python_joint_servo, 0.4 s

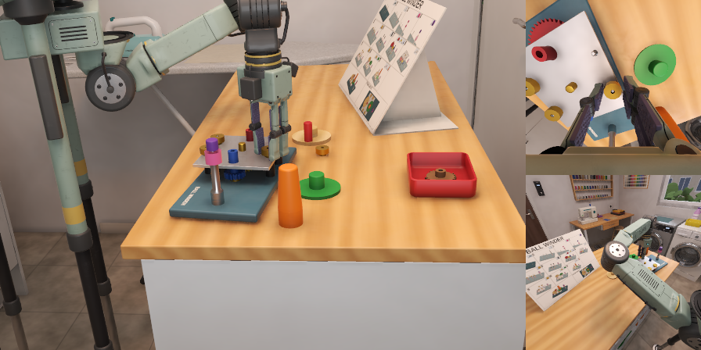R joints 3 113 81 99 65 95 -141, 492 -404 77, 0 0 -100, 59 -81 0, 33. Torso joints 592. Base. Camera 253 -1428 473, 20 90 -40, 97 -24 -6
arm.servo_j([0.045, 1.978, 1.409, 1.733, 1.141, 1.653, -2.459])
arm.gripper.move(0.033)
torso.move(0.592)
base.move(0.000, 0.000, 0.000)

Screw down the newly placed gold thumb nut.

arm.servo_j([0.040, 2.009, 1.432, 1.730, 1.115, 1.626, -2.654])
arm.gripper.move(0.019)
